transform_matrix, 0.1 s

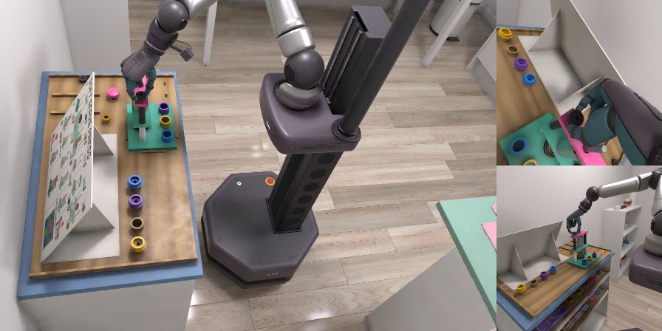R 522 -1 227, -1 -1 -100, 86 51 -1, 12, tips 14 27 124, 15 65 125, 7 43 65, -10 41 58, -21 41 52. Base. Camera 546 880 1116, -25 -55 -79, -97 19 17
matrix: -0.515 0.857 -0.009 0.522 0.857 0.515 -0.007 -0.001 -0.001 -0.012 -1.000 0.227; gripper: 0.012; thumb: 0.014 0.027 0.124; index: 0.015 0.065 0.125; middle: 0.007 0.043 0.065; ring: -0.010 0.041 0.058; little: -0.021 0.041 0.052
base: 0.000 0.000 0.000

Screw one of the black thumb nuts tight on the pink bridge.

matrix: -0.096 0.995 -0.005 0.522 0.995 0.096 -0.007 0.000 -0.007 -0.006 -1.000 0.226; gripper: 0.000; thumb: 0.017 0.041 0.121; index: 0.017 0.053 0.121; middle: 0.007 0.044 0.063; ring: -0.010 0.042 0.056; little: -0.021 0.042 0.051
